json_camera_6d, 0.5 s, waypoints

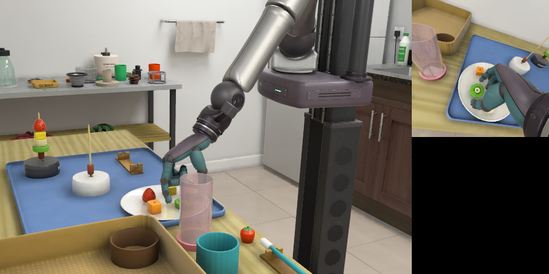R -46 124 1003, 6 100 -7, -97 4 -25, 34, tips 15 13 125, 15 80 126, 7 44 74, -10 40 66, -21 39 60. Camera 420, 3 -96 -27
{"arm": {"position": [-0.046, 0.124, 1.003], "rotation": [0.243, -0.077, -0.967, -0.968, 0.039, -0.246], "gripper": 0.034, "thumb": [0.015, 0.013, 0.125], "index": [0.015, 0.080, 0.126], "middle": [0.007, 0.044, 0.074], "ring": [-0.010, 0.040, 0.066], "little": [-0.021, 0.039, 0.060]}}

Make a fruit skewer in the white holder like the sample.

{"arm": {"position": [-0.046, 0.135, 1.005], "rotation": [0.243, -0.073, -0.967, -0.969, 0.036, -0.246], "gripper": 0.034, "thumb": [0.015, 0.013, 0.125], "index": [0.015, 0.080, 0.126], "middle": [0.007, 0.043, 0.073], "ring": [-0.010, 0.040, 0.065], "little": [-0.021, 0.039, 0.060]}}
